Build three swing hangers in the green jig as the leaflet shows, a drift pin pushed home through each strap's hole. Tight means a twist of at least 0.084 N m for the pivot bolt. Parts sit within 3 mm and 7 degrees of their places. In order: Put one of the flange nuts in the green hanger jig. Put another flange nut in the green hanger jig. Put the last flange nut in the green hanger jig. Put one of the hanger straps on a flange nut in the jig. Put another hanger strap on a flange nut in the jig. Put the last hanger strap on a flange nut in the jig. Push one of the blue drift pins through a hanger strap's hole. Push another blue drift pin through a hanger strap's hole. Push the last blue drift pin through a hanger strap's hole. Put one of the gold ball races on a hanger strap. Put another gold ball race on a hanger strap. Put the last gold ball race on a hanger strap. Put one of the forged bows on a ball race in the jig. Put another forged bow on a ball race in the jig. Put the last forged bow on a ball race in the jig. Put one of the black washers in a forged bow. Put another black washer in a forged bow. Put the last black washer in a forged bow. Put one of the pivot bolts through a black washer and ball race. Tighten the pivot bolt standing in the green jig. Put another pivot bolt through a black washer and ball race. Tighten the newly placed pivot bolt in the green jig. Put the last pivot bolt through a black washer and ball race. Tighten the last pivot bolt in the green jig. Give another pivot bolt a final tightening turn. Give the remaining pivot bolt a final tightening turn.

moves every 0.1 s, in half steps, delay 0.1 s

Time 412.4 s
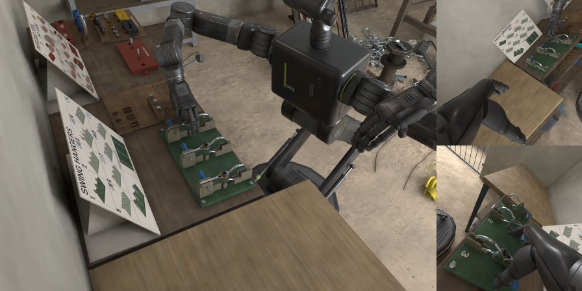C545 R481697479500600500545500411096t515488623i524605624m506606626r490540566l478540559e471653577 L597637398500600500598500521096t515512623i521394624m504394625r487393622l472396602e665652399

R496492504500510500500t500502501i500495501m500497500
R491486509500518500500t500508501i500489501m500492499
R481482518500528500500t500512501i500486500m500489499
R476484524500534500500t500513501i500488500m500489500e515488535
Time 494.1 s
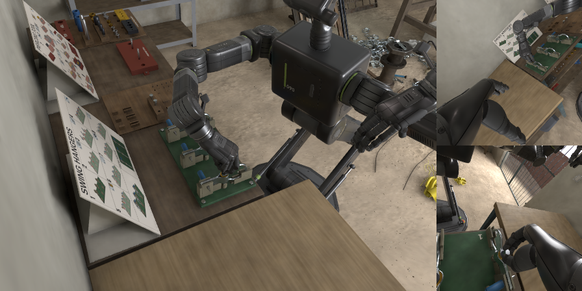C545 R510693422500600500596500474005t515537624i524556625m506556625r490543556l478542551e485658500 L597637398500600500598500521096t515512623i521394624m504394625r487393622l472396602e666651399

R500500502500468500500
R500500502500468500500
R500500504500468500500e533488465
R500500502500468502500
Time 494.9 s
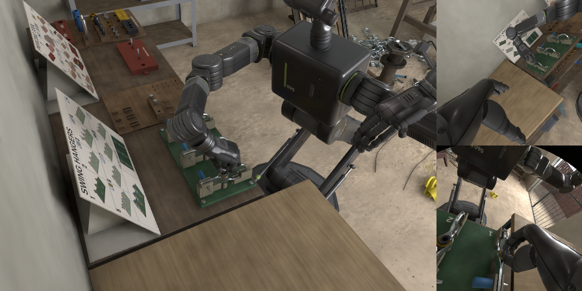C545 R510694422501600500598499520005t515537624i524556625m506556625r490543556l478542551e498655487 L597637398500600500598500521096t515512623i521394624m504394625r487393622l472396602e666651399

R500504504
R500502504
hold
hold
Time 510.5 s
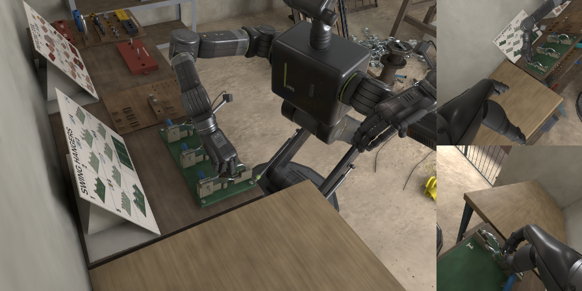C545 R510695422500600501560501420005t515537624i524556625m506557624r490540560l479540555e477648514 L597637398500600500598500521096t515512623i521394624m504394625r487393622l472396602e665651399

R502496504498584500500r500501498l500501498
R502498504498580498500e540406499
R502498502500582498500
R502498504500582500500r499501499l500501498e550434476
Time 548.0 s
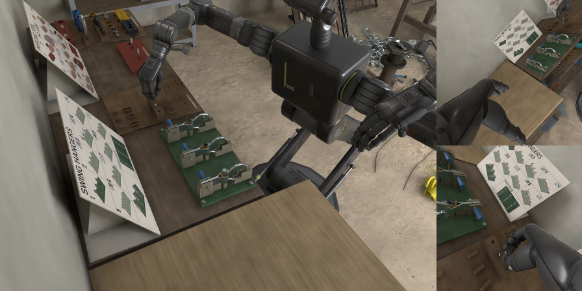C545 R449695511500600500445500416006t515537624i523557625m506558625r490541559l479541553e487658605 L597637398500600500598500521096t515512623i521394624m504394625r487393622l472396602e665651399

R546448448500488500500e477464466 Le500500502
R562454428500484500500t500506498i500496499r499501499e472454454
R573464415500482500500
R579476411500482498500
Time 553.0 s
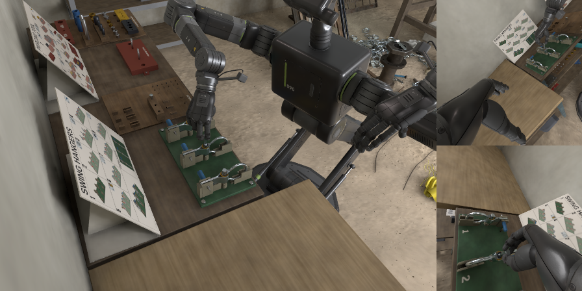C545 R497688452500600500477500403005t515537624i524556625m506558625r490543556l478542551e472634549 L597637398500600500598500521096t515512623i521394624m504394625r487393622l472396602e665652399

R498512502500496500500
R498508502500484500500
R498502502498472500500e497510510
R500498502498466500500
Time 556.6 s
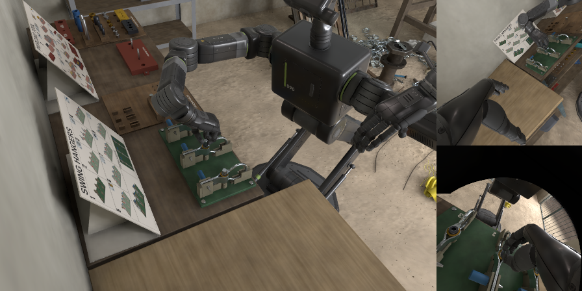C545 R496693451500600500592500538005t516537624i524556626m506558625r490543556l478542551e477655514 L597637398500600500598500521096t515512623i521394624m504394625r487393622l472396602e665651399

R500498502500464500500e518476474
R500498502500464500500e520476474
R502500502500462502500e520478474
R500500502500462502500e522470476
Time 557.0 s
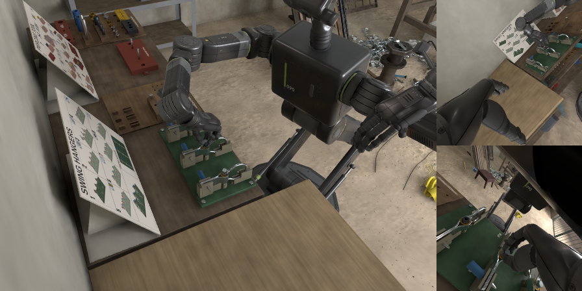C545 R496694451500600500579500561005t516537624i524556626m506558625r490543556l478542551e480651508 L597637398500600500598500521096t515512623i521394624m504394625r487393622l472396602e665652399

R500500504500462500500e522464480
R500498504500464500500e525458482
R500500504500466500500e524464480
R500502502500478500500t500507498i498495498
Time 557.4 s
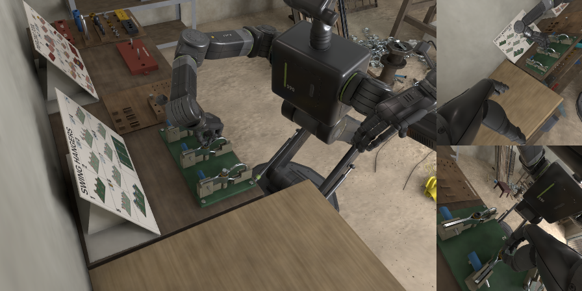C545 R496694451500600500561500580005t516537624i524556626m506558625r490543556l478542551e484644504 L597637398500600500598500521096t515512623i521394624m504394625r487393622l472396602e665651399

R500504502
R500504502500498500500
hold
hold
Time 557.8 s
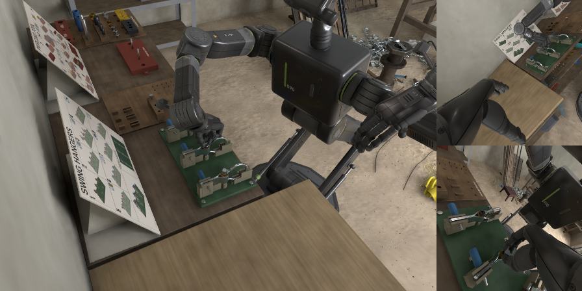C545 R496695451500600500555500584005t515537624i523556625m506558625r490543556l478542551e486642503 L597637398500600500598500521096t515512623i521394624m504394625r487393622l472396602e665651399

hold
R500500504500544500500t501511496i499494497m500494497e487498517
R500500504498588500500t501513495i499493497
R497498506498610500500m500493497e456496568
R499498506500612500500
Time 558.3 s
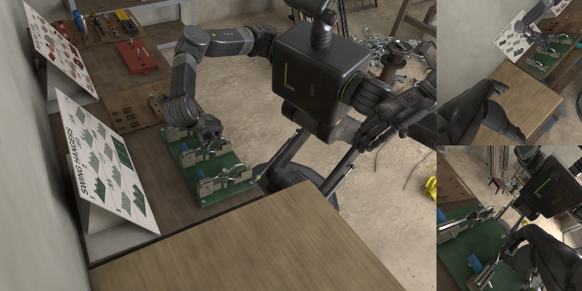C545 R496695451499600500576500565004t515537624i524555625m506558625r490543556l478542551e483641507 L598637397500600500598500521096t515512623i521394624m504394625r487393622l472396602e665651399

R498498504500614500500e452508595
R500498504498614500500e453516604
R501498506498614500500
R501498506498614500500
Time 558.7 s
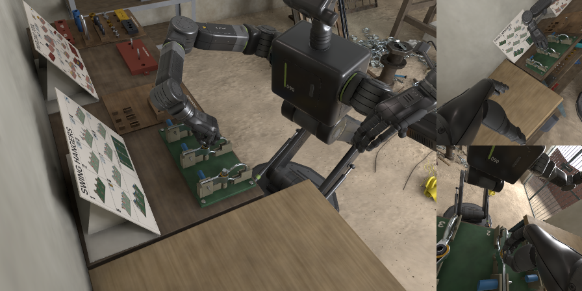C545 R496695451499600501600501493004t515538624i524555625m506558625r490543556l478542551e474642525 L597637398500600500598500521096t515512623i521394624m504394625r487393622l472396602e665652399

R500498504498612500500e490466595
R500498504498610500500e507444578
R502498504496604500500e521426556
R502498504496594500500e537408533
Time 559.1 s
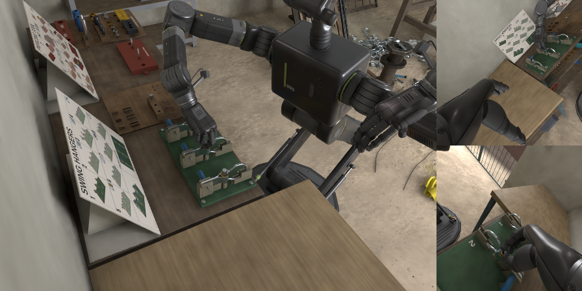C545 R496695451499600502565502424004t515538624i524555625m506558625r490543556l478542551e472636543 L597637398500600500598500521096t515512623i521394624m504394625r487393622l472396602e665652399

R502498504498582500500
R502498502498566500500e563396486
R502498502498556500500
R500498504500552500500
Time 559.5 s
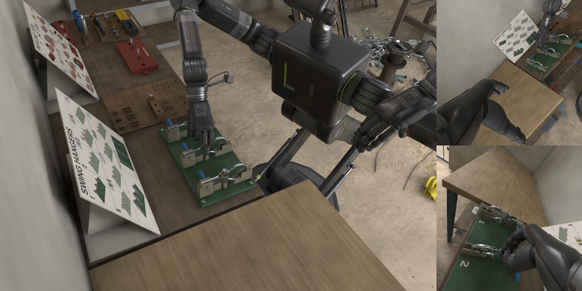C545 R496695451500600501513501401004t515538624i524555625m506558625r490543556l478542551e481617546 L597637398500600500598500521096t515512623i521394624m504394625r487393622l472396602e665652398

R500498504500550500500e584418455
R500498504500552500500e569442460
R500498504500554500500e542468470
R500498502498554500500e514492479
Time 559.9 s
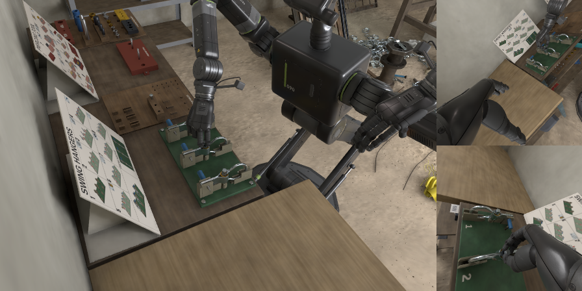C545 R496695452500600501478501403004t515538624i524555625m506558625r490543556l478542551e496600538 L598637397500600500598500521096t515512623i521394624m504394625r487393622l472396602e665651398

R500498500498556500500e496508482
R500500500500572500500e483522471
R502500500500594500500e476536452
R502498500500608500500e472550434
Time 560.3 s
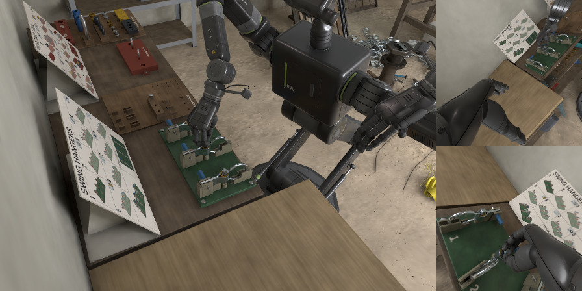C545 R496695451500600500440500420004t515538624i524555625m506558625r490543556l478542551e497601534 L597637398500600500598500521096t515512623i521394624m504394625r487393622l472396602e665651399

R502500500500612500500t503512497e479556422
R500500500500612500500e489558415
R502500502500612500500
R502500502500612500500
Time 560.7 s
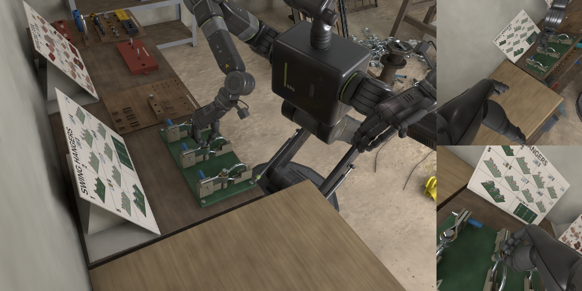C545 R496695451500600500401500484004t515537624i524555625m506558625r490543556l478542551e493611520 L597637397500600500598500521096t515512623i521394624m504394625r487393622l472396602e665651399

R502500502502612500500
R500500502502610500500
R498500502500610500500e522532448
R498500502500600500500
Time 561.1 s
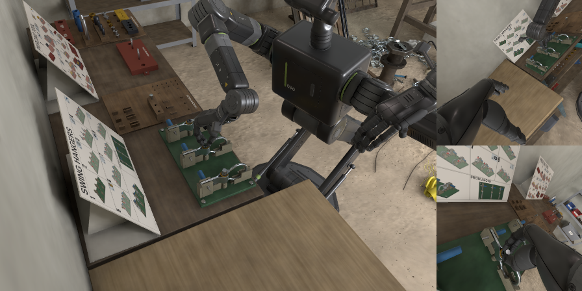C545 R497695451500600500419500559004t515538624i524555625m506558625r490543556l478542551e498618505 L598637397500600500598500521096t515512623i521394624m504394625r487393622l472396602e665651399

R498500502500588500500
R500500502500574500500e528502473
R500500502500548500500e536486479
R500498502498520500500
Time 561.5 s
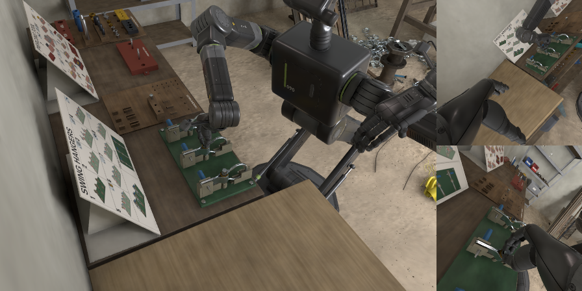C545 R496696451500600501471499596004t515538624i524555625m506557625r490543556l478542551e501622498 L597637398500600500598500521096t515512623i521394624m504394625r487393622l472396602e665651398

hold
hold
Rt502513495
hold
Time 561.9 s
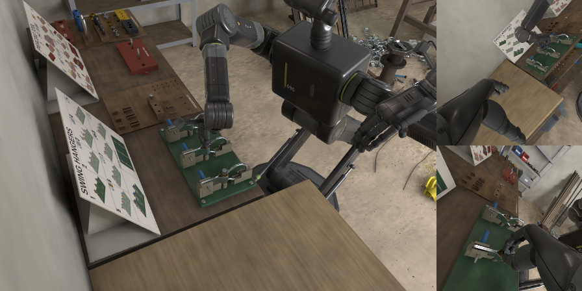C545 R496695450500600500480500598004t515537624i524555625m506557625r490543556l478542551e503620497 L597637398500600500598500521096t515512623i521394624m504394625r487393622l472396602e665651399

Rt501507498i499496499m500496499
Rt500501500i500499500m500499500
Rt500499500i500501500m500501500
R500498502t500499500i500502500m500502500
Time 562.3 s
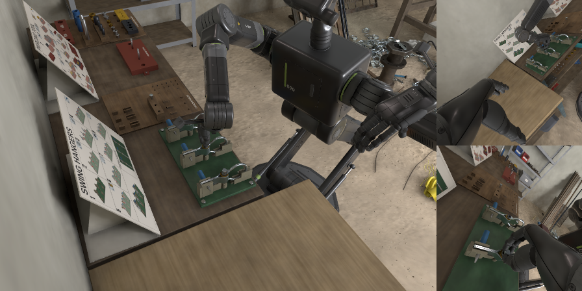C545 R496695450500600500480500598005t515537624i524556625m506558625r490543556l478542551e503620497 L597637398500600500598500521096t515512623i521394624m504394625r487393622l472396602e665651399

Rt500498500i500503500m500502500
Rt500497500i500503500m500503500
Rt500495500i500505500m500505500r500498502l500499501
Ri499505500r500499504l501498505
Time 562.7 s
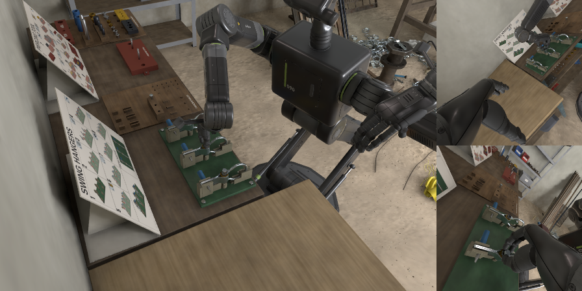C545 R496695450500600500480500598010t515534625i524559625m506560625r490543556l478542551e503620497 L597637398500600500598500521096t515512623i521394624m504394625r487393622l472396602e665651399

Ri499503500m500502500r500497505l501499503
Rr500499507l501499505
R500496504l501499504
R500490504
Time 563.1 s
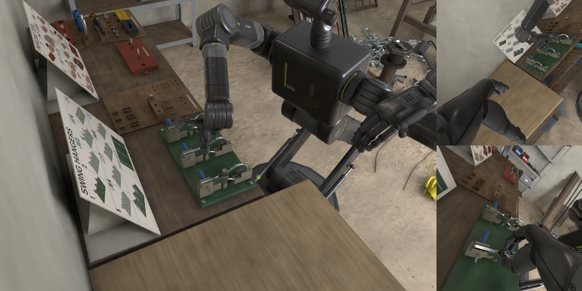C545 R496695450500600500480500598018t515531624i523563625m506564625r490540562l478540555e503620497 L597637398500600500598500521096t515512623i521394624m504394625r487393622l472396602e665651399

R500488504500480500500r500500502l500499502e493500507
R500490504500440500500e481498518
R502494504500406500500l500500501
R502492502500390500500
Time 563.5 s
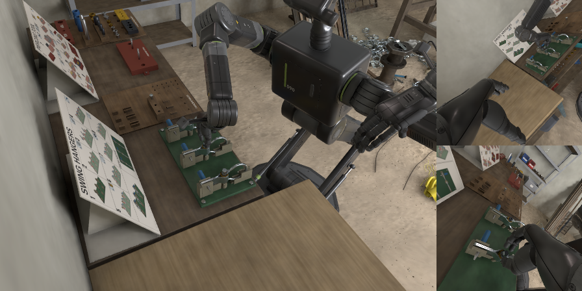C545 R496694451500600500463500593018t515530624i523563625m506564625r490540566l478539559e502620499 L597637397500600500598500521096t515512623i521394624m504394625r487393622l472396602e665652398

R502494504500388500500
R502496504500388500500e465484557
R500496504500390500500
R500498504500390500500
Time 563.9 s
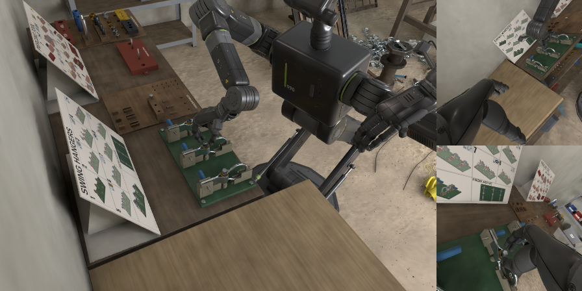C545 R497693451500600500408500540018t515530624i523563625m506564625r490540566l478539559e497615509 L598637398500600500598500521096t515512623i521394624m504394625r487393622l472396602e665651398

R500498504500390500500
R500496504500390498500
R499496506500390498500e446524599
R499498506500390500500
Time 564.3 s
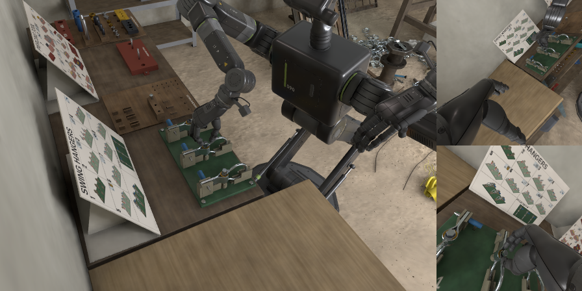C545 R497693451500600501407500463018t515530624i523563625m506564625r490540566l478539559e486616526 L597637398500600500598500521096t515512623i521394624m504394625r487393622l472396602e665651398

R498500504498394500500e456540590
R496500502498402498500
R496498504500410498500
R496498502500414498500
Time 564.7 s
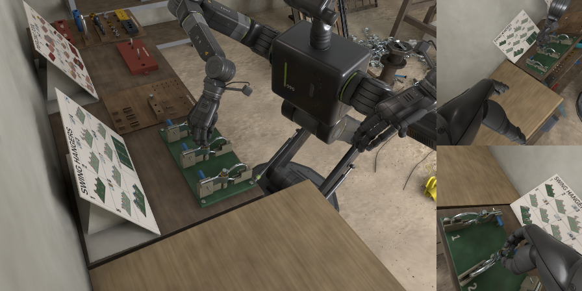C545 R497693452499600501457500410018t515530624i523563625m506564625r490540566l478539559e477623544 L597637398500600500598500521096t515512623i521394624m504394625r487393622l472396602e665651399

R496498500500418498500
R496500500500420498500e471576511
R498498500500418498500e467604495
R498500502500414498500e472616476
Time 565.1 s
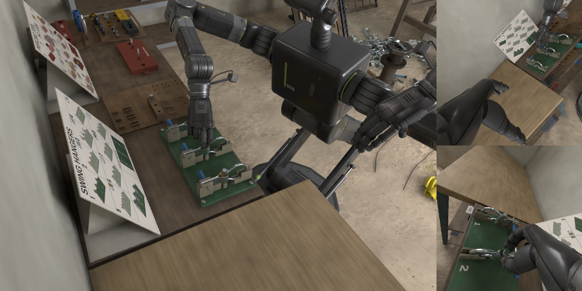C545 R496693451499600501514501401018t515530624i523563625m506564625r490540566l478539559e471635550 L597637398500600500598500521096t515512623i521394624m504394625r487393622l472396602e665652399

R496500504500406500500e484596457
R498500502500396500500
R500498500500390500500
R502498500500388500500e518518402
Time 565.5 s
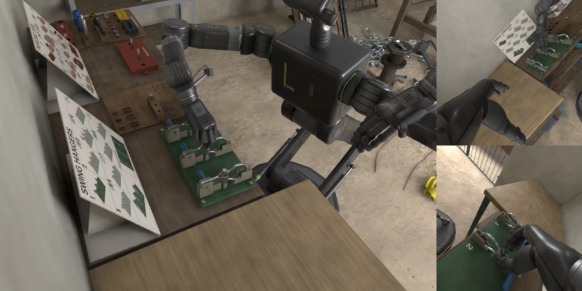C545 R495693452499600501572501430018t515530624i523563625m506564625r490540566l478539559e468654542 L597637398500600500598500521096t515512623i521394624m504394625r487393622l472396602e665652399

R500500500500386500500
R500500500500386500500e535490395
R500502500502386500500
R502500500502388502500e550466403
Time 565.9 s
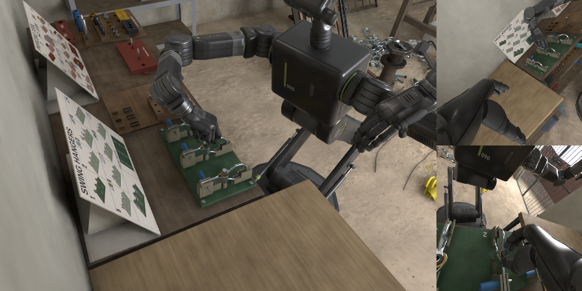C545 R496694451500600500600500501018t515530624i523563625m506564625r490540566l478539559e472657522 L597637398500600500598500521096t515512623i521394624m504394625r487393622l472396602e665652399

R502502500500390502500e553446415
R500498502500394504500e557418435
R500500504500416504500t500505500i500496500m500495500e550424451
R498500502500454502500e532454473
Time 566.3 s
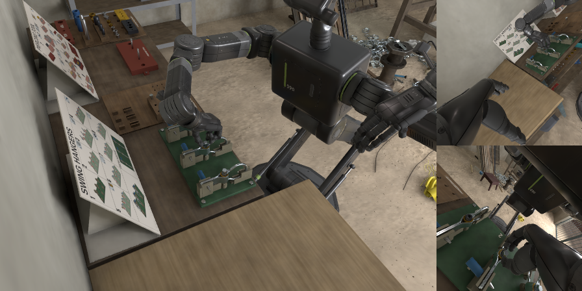C545 R496694451501600500570500571018t515530624i523563625m506564625r490540566l478539559e482647506 L597637397500600500598500521096t515512623i521394624m504394625r487393622l472396602e665651399

R498502502t500505500i500496500m500495500
Rt500505500i500496500m500495500
R498500502500502502500t500501500i500496500m500495500
R500498502500506502500i500495500m500501500
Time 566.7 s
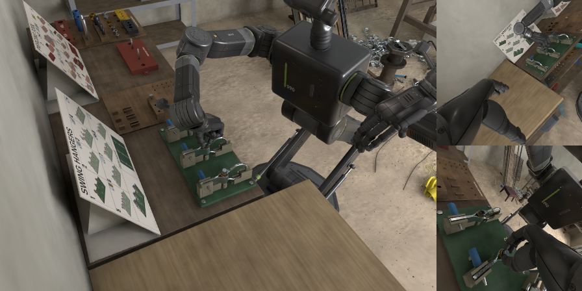C545 R496695451500600500555500584009t515535625i524559625m506559626r490540566l478539559e486641503 L597637398500600500598500521096t515512623i521394624m504394625r487393622l472396602e665651398

R500500502500526500500t500506498i500499499m500498498
R500500504500560500500t501513496i499497498m500496497r500500497l501500498e480500528
R499500506500590500500
R499498506498606500500i499496498m500495498r500500497l501500497e458490572
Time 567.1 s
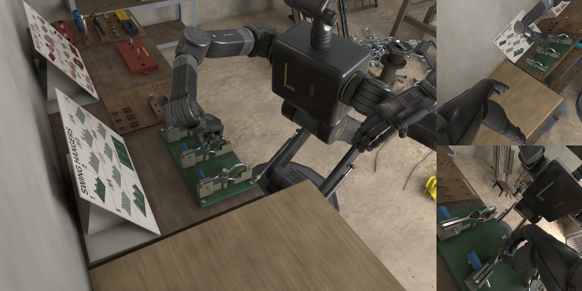C545 R496695450500600500570500571006t514537624i524558625m506558625r490540566l479539559e484642505 L598637397500600500598500521096t515512623i521394624m504394625r487393622l472396602e665651399

R499498506498610500500t502511496i499494498m500494498r500500497l501500497e453498586
R501498506500612500500t503512496r500500497e451518601
R500498504498612500500t503513495i498493498m499493497r500500497l500500498
R500498504498612500500r500500497l500500498
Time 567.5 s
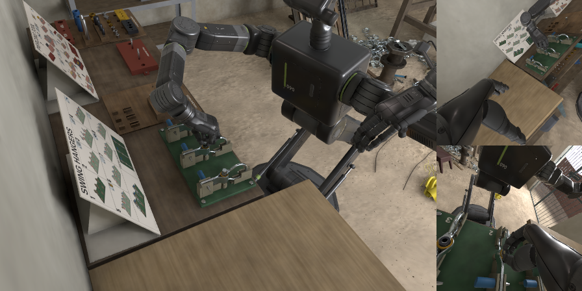C545 R496695451499600501600501504004t514538624i524557625m506557625r490540561l479539555e475642522 L597637398500600500598500521096t515512623i521394624m504394625r487393622l472396602e665652399

R500498504498612500500l500500498e485472600
R502498504498612500500t502512496r500501497l500501498
R502498504496608500500e512436573
R502498504496598500500
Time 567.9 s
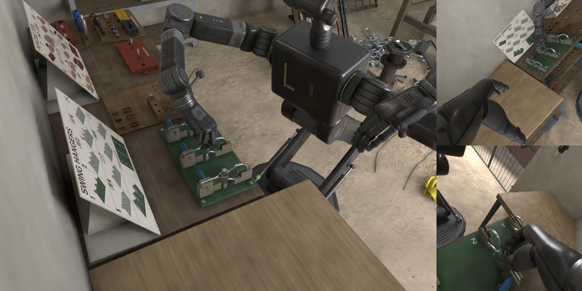C545 R496695451499600502573502432004t515538624i524558625m505556625r490540558l479540553e471638541 L597637398500600500598500521096t515512623i521394624m504394625r487393622l472396602e665652399

R502496504498590500500m500495498r500501499l500501499e544400522
R502498504498576500500
R502498502498564500500e570392478
R502498502500556500500t503510496m501496498r499501499l500501499
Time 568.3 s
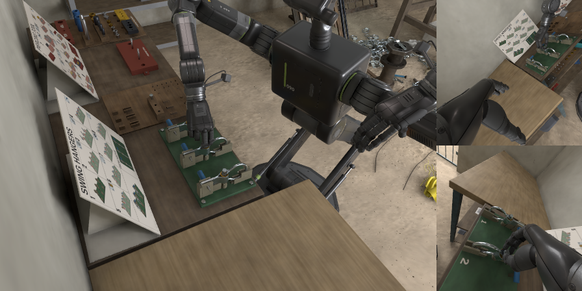C545 R496695451500600501519501402004t515538624i524558625m505556625r490541557l478541552e479620547 L597637398500600500598500521096t515512623i521394624m504394625r487393622l472396602e665652399

R500498504500554500500t502508498i499495498m501497499e596400451
R500498504500556500500r500502499e582426455
R500498504500554500500e555458467
R500498502500554500500r500501500e526484476
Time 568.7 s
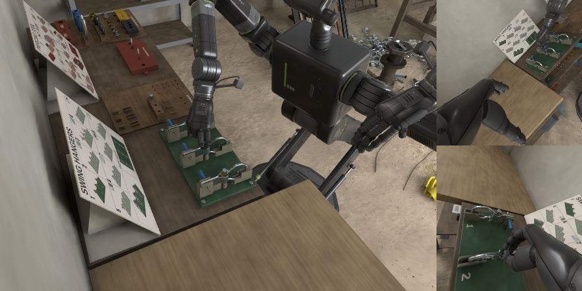C545 R496695451500600500481500402005t515538624i524558625m506557625r490542556l478542551e496601539 L598637397500600500598500521096t515512623i521394624m504394625r487393622l472396602e665652399

R500498502500554500500e504500482
R502498500500568500500e488514477
R502498500498588500500e477530462
R502498500498604502500e473546440
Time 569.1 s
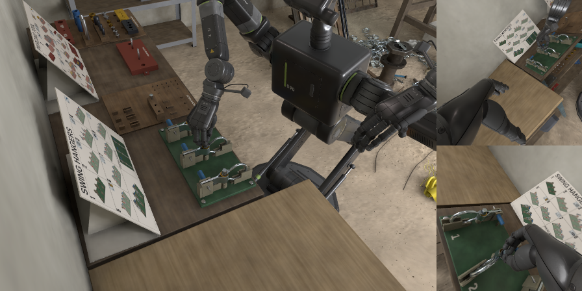C545 R496695452500600501443501418005t515538624i524558625m506557625r490543556l478542551e498600535 L597637398500600500598500521096t515512623i521394624m504394625r487393622l472396602e665651398

R500498500500610502500t503511497i498493498m500495498e477552424
R502498500500612500500t503512495e481562415
R502498500500612500500t503513495i498492497m499494497e479576416
R500500502500614500500
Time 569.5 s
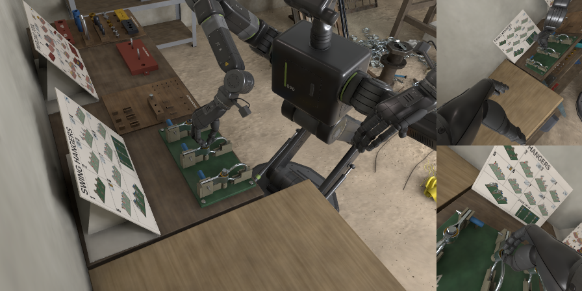C545 R496695451499600500402499478004t515538624i524558625m507557625r490543556l478542551e493610521 L597637398500600500598500521096t515512623i521394624m504394625r487393622l472396602e665651399

R500500502500614498500t502512496
R500498502500612498500m500495498e534522433
R500498502502612500500
R500498500502602500500
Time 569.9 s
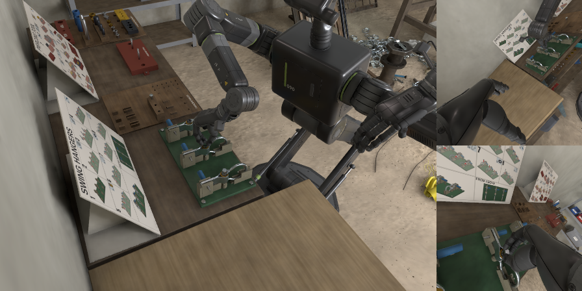C545 R496695451500600500416500554004t515538624i524558625m506556625r490543556l478542551e495620507 L597637397500600500598500521096t515512623i521394624m504394625r487393622l472396602e665651399

R500498500500586500500
R498500504500572500500e524502476
R498500504500560500500e552472473
R500498502498536500500
